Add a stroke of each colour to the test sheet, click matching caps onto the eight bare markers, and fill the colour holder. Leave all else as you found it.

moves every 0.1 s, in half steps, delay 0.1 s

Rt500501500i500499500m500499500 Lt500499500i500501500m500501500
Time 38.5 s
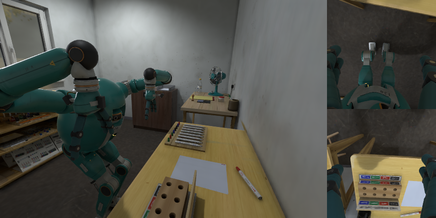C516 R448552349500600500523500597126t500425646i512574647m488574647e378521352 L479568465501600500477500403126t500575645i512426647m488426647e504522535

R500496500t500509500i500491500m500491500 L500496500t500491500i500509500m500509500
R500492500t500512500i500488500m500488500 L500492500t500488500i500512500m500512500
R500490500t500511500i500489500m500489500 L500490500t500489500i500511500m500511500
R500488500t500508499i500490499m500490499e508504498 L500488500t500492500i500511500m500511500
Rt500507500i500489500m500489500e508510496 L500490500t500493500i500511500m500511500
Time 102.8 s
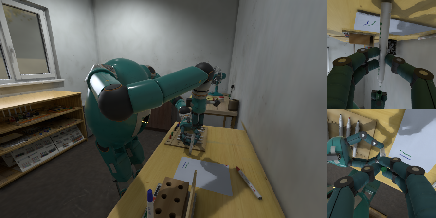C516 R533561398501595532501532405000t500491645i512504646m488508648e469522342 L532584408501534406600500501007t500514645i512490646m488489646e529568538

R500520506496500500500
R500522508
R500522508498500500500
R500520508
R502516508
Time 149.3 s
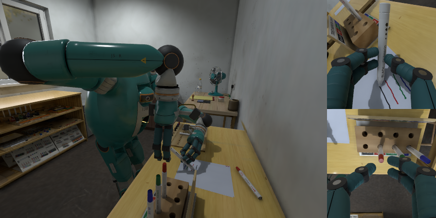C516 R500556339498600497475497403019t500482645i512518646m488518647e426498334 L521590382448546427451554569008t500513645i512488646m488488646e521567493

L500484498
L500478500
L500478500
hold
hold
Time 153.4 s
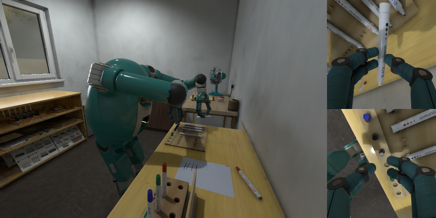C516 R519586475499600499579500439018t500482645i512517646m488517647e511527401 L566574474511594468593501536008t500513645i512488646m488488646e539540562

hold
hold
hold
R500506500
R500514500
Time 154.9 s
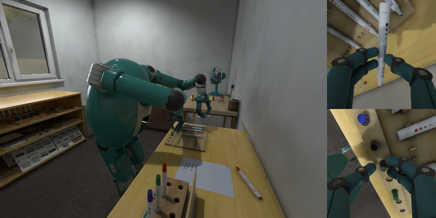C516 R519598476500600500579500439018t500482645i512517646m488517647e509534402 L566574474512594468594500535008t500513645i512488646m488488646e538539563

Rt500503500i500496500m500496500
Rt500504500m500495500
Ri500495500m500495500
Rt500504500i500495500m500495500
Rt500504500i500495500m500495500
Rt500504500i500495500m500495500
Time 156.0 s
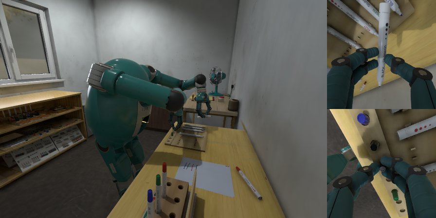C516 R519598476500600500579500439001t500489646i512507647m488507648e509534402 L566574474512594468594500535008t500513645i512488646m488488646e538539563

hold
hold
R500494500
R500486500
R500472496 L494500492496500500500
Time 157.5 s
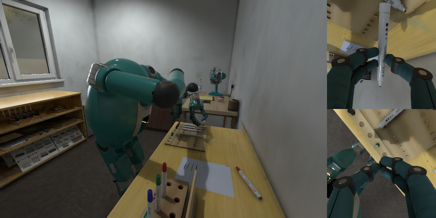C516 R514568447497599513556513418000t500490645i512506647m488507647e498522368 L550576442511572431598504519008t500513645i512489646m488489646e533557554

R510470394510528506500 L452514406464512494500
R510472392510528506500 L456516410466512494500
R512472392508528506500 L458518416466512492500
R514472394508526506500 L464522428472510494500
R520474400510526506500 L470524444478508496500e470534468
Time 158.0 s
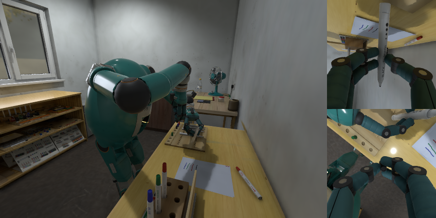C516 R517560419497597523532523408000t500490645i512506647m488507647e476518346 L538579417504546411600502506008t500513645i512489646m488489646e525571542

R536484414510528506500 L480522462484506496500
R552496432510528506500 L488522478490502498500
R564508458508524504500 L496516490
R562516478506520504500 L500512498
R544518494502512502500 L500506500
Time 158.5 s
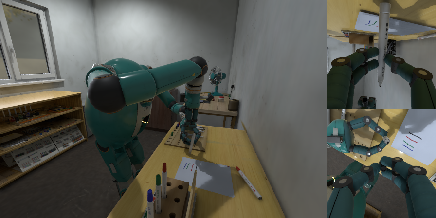C516 R527557398499594533507533406000t500490645i512506647m488507647e466516340 L533584408502534406600500502008t500513645i512489646m488489646e520577536

R522514500500506500500
L500502500500502500500
R500504500
R500502500
hold
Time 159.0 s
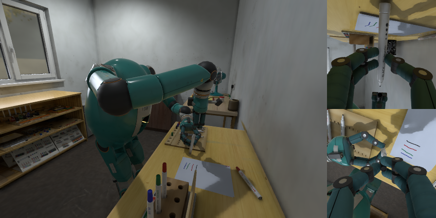C516 R533559397500594534501534406000t500490645i512506647m488507647e469518342 L533585408501534406600500501008t500513645i512489646m488489646e520577537

hold
R500502500
R500504500
R500510502498500498500
R500514504496500498500
R498518504
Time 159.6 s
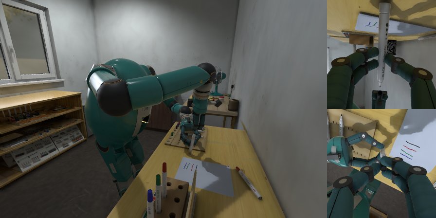C516 R534561397500594534502534406000t500490645i512506647m488507647e469519342 L533585408501534406600500501008t500513645i512489646m488489646e521577537

R498520506498500500500
R500522506e500502500
R500520508498500498500
R500518506
R500516506
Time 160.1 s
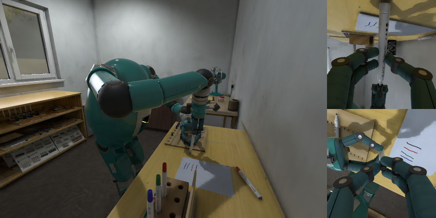C516 R533567399501595531502531405000t500490645i512506647m488507647e469520342 L533585408501534406600500501008t500513645i512489646m488489646e521577537

R502512504
R500508504
R500504502
hold
hold
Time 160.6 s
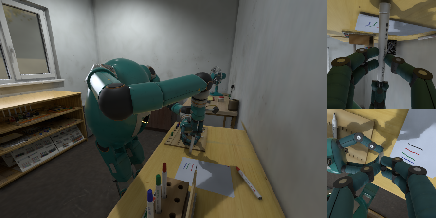C516 R533569400501595531502531405000t500490645i512506647m488507647e470521342 L533585408501534406600500501008t500513645i512489646m488489646e521577537

Rt500502499m500497498
Rt500498500i500503500m500502499
Rt500493501i500509500m500508500
Rt500492500i500510500m500509500
Ri500509500m500509500
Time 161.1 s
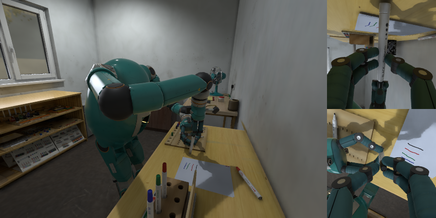C516 R533569400501595531502531405007t500487645i512511646m488511647e470521342 L533585408501534406600500501008t500513645i512489646m488489646e521577537

Rt500497500i500505500m500505500
Ri500502500m500502500
hold
R500504500t500495500i500505500m500505500
R500512502502500502500
R502526508506500502500
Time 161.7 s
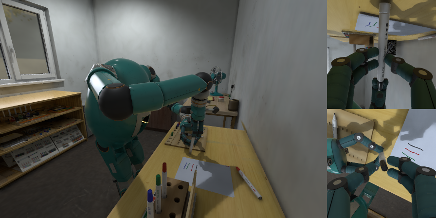C516 R533569400501595531502531405020t500481645i512518647m488518647e470521342 L533585408501534406600500501008t500513645i512489646m488489646e521577537

R502538512508500502500
R502550514506500502500
R500558518504500502500
R500558522
R500554522
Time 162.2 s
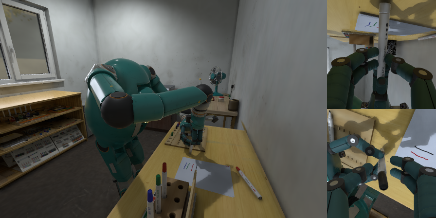C516 R533580404499593536501536407028t500477645i512522647m488522647e470528344 L533585408501534406600500501008t500513645i512489646m488489646e521577537

R500546518
R500534512
R500522508
R500518506
R500520506
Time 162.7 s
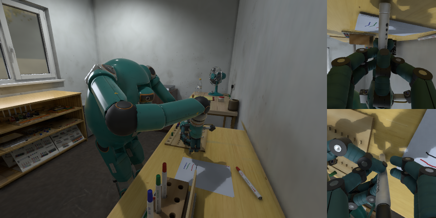C516 R533590408499593536501536407028t500477645i512522647m488522647e471534346 L533585408501534406600500501008t500513645i512489646m488489646e521577537

R498524508
R496526508
R496528510
R494524508
R494518506
R496506500
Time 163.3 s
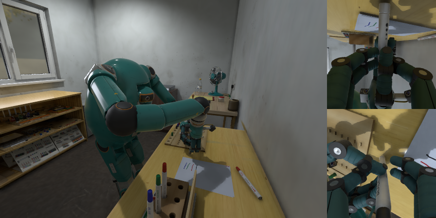C516 R534591408501593536501536407028t500477645i512522647m488522647e471534346 L533585408501534406600500501007t500513645i512489646m488489646e520576537

R496488494
R498468488
R500448482
R500446480
R500454484
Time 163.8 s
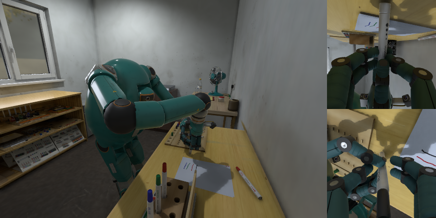C516 R533585406499593536501536407028t500477645i512522647m488522647e471531345 L533585408501534406600500501008t500513645i512489646m488489646e521577537

R500466490t500501500i500499500m500499500
R502476494t500504499i500497499m500497499
R500488496t500503500i500497500m500497500
R500496498i500499500m500498500
Rt500504499i500497499m500497499
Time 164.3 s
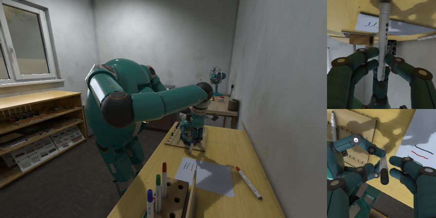C516 R534576403500593536501536407025t500479645i512521646m488521646e470527344 L533585408501534406600500501008t500513645i512489646m488489646e521577537

Rt500504500i500496500m500495500
Rt500504500
Rt500503501i500497501
Rt500504500i500496500m500496500
Rt500504500i500496500m500496500
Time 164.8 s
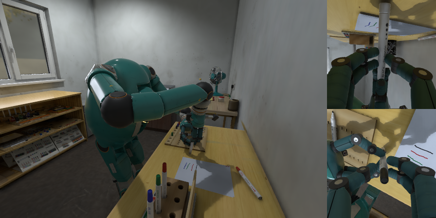C516 R534576403499593536501536407014t500485645i512516647m488515646e470527344 L533585408501534406600500501008t500513645i512489646m488489646e521577537

Rt500505500i500495500m500496500
Rt500504500i500496500m500495500
Rt500502500i500495500m500501500
Rt500499500i500495500m500501500
Rt500501499i500500499m500498499
Rt500505498i500498499m500494498
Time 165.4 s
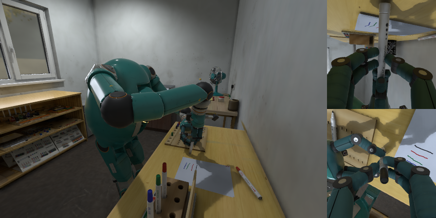C516 R534576403499593536501536407006t500489646i512510647m488513647e470527344 L533585408501534406600500501008t500513645i512489646m488489646e521577537

Ri500500499m500495499
Rt500504499i500499500
Ri500498499
hold
Lt500477488i500519491m500520490
hold
Lt500482492i500514494m500515493
L500500502t500494498i500505498m500505498
Lt500501500i500499500m500499500
L500500502t500502500i500498500m500498500
R500500498 L500500504t500503500i500497500m500497500
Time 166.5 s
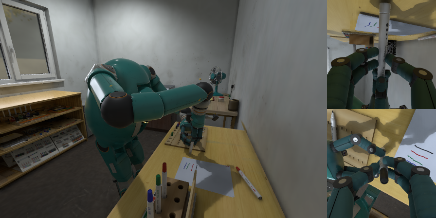C516 R534576403499593536501536407005t500489645i512510646m488512647e470527344 L533585408501534406600500501010t500515646i512488646m488488646e521577537

R500498492 L500498510t500503500i500497500m500497500
R498492484 L500494516500498500500
R494484468498502500500 L502490528504494504500i500497500m500497500
R484476454494504500500e474468482 L504488542510490508500
R466468442484510502500 L508486554516486510500m500498500
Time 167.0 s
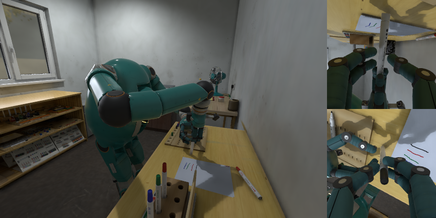C516 R533575400499593536501536407005t500489645i512510646m488512647e468526342 L533584411502535406600500502017t500518646i512484646m488485646e520577540

R452462434476516504500 L510486560520480514500
R442456428472518504500 L512486562522476516500
R436456426470520504500m500496498 L514488564524476518500i500499500e496496518
R434458424470520506500t500504498m500495498 L514488562524476518500
R438462422472518506500t500505498 L514488562524476518500
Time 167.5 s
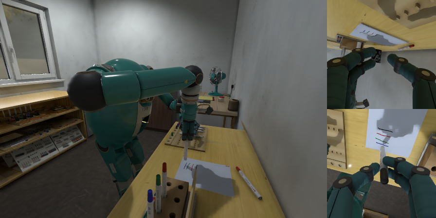C516 R522565383501598518489518402005t500489645i512510646m488512647e454512336 L536581426512551415597510520019t500518646i512483646m488482646e518576547

R444472418478514504500 L514488562526476518500
R452484416484510502500t500504499 L514486562526476518500
R462496420t500503499i500499500m500496499 L514488562524476518500
R472504430498502502500 L514490562524476516500
R482506450 L516494564526474516500e520480504
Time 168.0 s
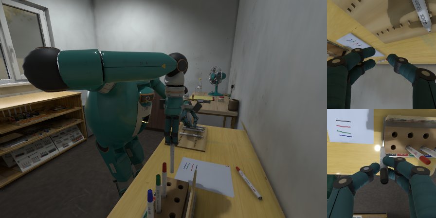C516 R507558361499600498475498403004t500489645i512510646m488512647e436501334 L540578444519571432588519544020t500519646i512482646m488482646e522571551

R490506472 L516498562526474518500
R498502488 L514506562524476518500
R500500498498500500500 L514510562524476518500
L514512562526476518500e522462520
L516512562526476518500e532442532
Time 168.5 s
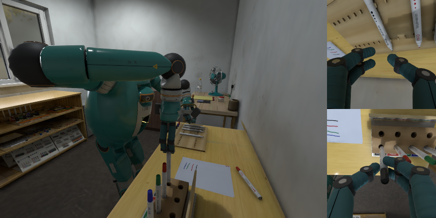C516 R503559351499600498475497403005t500489645i512510647m488512647e432500334 L544579463519588456570519569020t500519646i512482646m488482646e527566553

L516512562524476518500e532432538
R500502500 L516514562524476518500e528432536
L516512562524476518500e524432532
L516512562524476518500e520432530
L514512560524476518500e514442524
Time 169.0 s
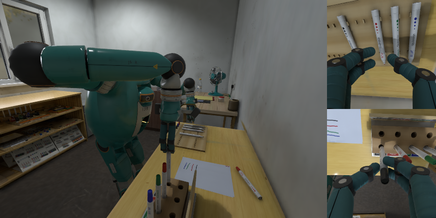C516 R503559351499600497475497403005t500489645i512510647m488512647e432500334 L548582480511598481550511586020t500519646i512482646m488482646e534549562

L514510554522478516500e510454518
L510508542516484512500e506466512
L508506528510490508500e504476508
L504502514506496504500e504486504
hold
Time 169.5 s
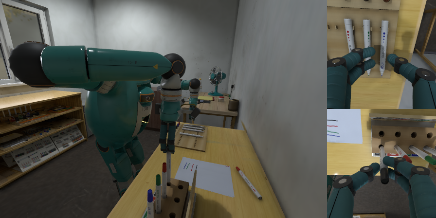C516 R503559352499600497475497403005t500489645i512510647m488512647e432500334 L551585493500600499533501594020t500519646i512482646m488482646e536537567

hold
hold
L504506498
R502502500 L510516496
R502506500 L516526494
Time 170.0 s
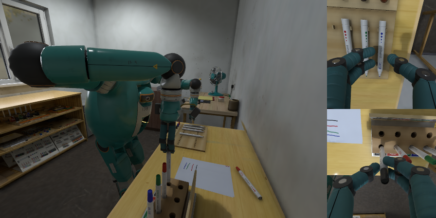C516 R503559352499600497475497403005t500489645i512510647m488512647e432500334 L552585494500600500533500594020t500519646i512482646m488482646e537537567

R502508502 L520532492
R502510502 L520536492500500498500
R502514500 L516538494
R500516500 L510534496
R500514500 L504528500
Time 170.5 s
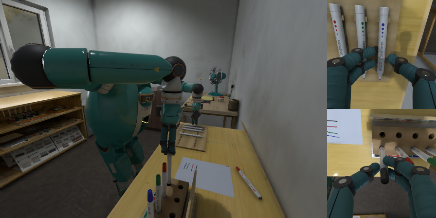C516 R504561352499600497475497403005t500489645i512510647m488512647e433501334 L557594492500600500533500594020t500519646i512482646m488482646e537541564

R500510500 L500520500
R500506500 L500512500
hold
R500502500 Lt500501500
hold
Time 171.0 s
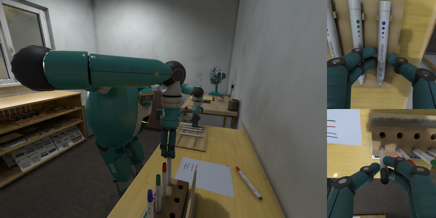C516 R504564352499600497475497403005t500489645i512510647m488512647e433501334 L557598492501600500533500594019t500518646i512482646m488482646e536543564

hold
R502504500 Lt500496500i500503501m500503501
R502508500 Lt500495500i500504501m500504501
R502516500502500502500 Lt500495500m500505500
R502522500 Lt500495500i500506500m500506500
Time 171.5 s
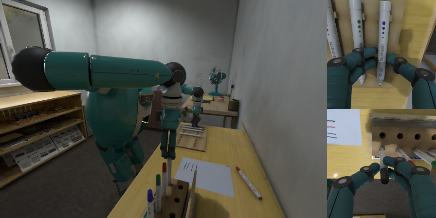C516 R504564352499600497475497403005t500489645i512510647m488512647e433502334 L557598492501600500533500594018t500517646i512483647m488483647e536543564

R502524500 Lt500500499i500506500m500506500
R502522500 Li500506500m500501500
R502518500 L500504500500500500500t500493497i500504498m500505498
R500512500t500502499m500497499 Lt500481493i500510495m500511495
R500508500t500501500i500499500m500499500 Lt500473487i500517491m500518491
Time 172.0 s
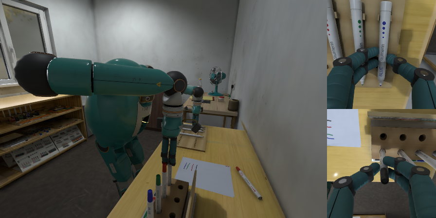C516 R504570352498600498475498403005t500489645i512510647m488512647e434505333 L557598491501600500533500594011t500516645i512488647m488488647e536543564

R500506500t500499500i500501500m500501500 L500502502t500473486i500519491m500520491
R500502498t500498500i500503500m500502500 Li500520490m500520490
R500498496t500496500i500504500m500504500
R500492496t500495500i500505500m500505500
R500486496t500494500i500505500 L500500500
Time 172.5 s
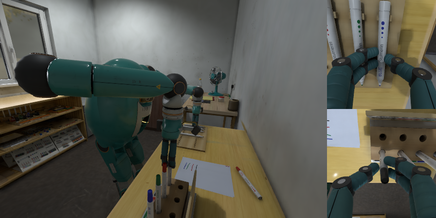C516 R504572351498600498475498403009t500487646i512512647m488514647e434505333 L557598492501600500533500594007t500512645i512488647m488488647e536543564

R500482498 L500496500
R500480498m500501499 L500488500
R498472500 L502474500500502500500
R498462502 L502464500498504498500
R494456512500496500500 L502458500496510498500
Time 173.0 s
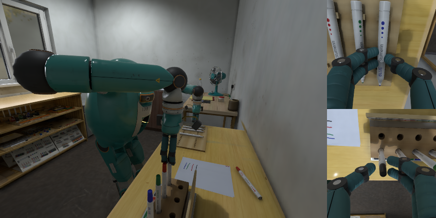C516 R504566351498600498475498403019t500481646i512517647m488518647e433503333 L557596492500600500534500594007t500512645i512488647m488488647e536542564

R488456526500492502500 L504456500496516496500
R482464544500488502500 L506456500494524494500
R480474562500486500500t500501500m500499500 L508458502492530492500
R482490580502482500500e514492502 L508460502490532490500
R488500594502478500500e532504500 L510462502490534490500
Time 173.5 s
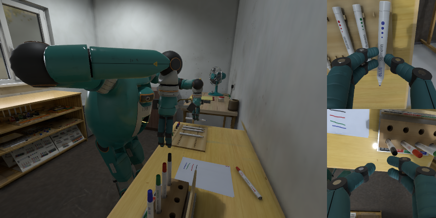C516 R501556360498600498482497402019t500481646i512517647m488518646e432499334 L558584492505600494550502587007t500512645i512488647m488488647e537535568

R498510604502476500500 L512466502490536490500
R508516606502476500500 L516470500488536490500
R516516606502476500500 L522474500488536490500
R522516608500476500500 L526482502490536490500
R524516608500476500500 L532492504490536490500
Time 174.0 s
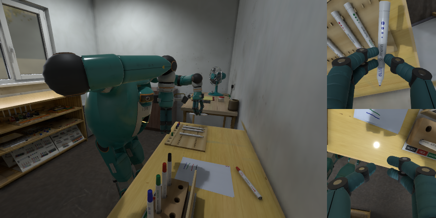C516 R501559387499600498504498400018t500482646i512517647m488517646e450506335 L562575492511598482575504566007t500512645i512488647m488488647e534530574

R524516608502474500500 L536498504490534490500
R524516608502474500500 L534500504490530492500
R524518606502476500500 L530500502492526492500
R524518608502476500500 L522500502494520494500
R524516608502476500500 L512500502496512496500
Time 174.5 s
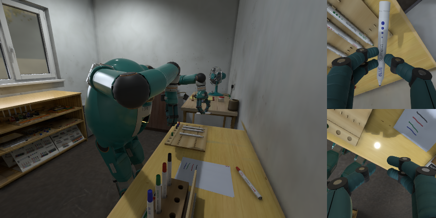C516 R508563416499600498527499404018t500482646i512517647m488517646e480515349 L571574492512595470591501541007t500512645i512488647m488488647e532529577

R524516608502476498500 L506500502
R524516606502476498500
R522518606502474500500
R522518608502474500500
R522522606502476498500
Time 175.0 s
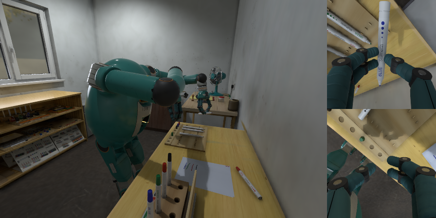C516 R514568445499600499548499413018t500482646i512517647m488517646e502520373 L573574492512594468593500536007t500512645i512488647m488488647e531529578

R524526604502476498500 L500500500
R522534602502476500500
R522538600502476500500
R522542600502476498500 L500500500500502500500
R520542594502476498500
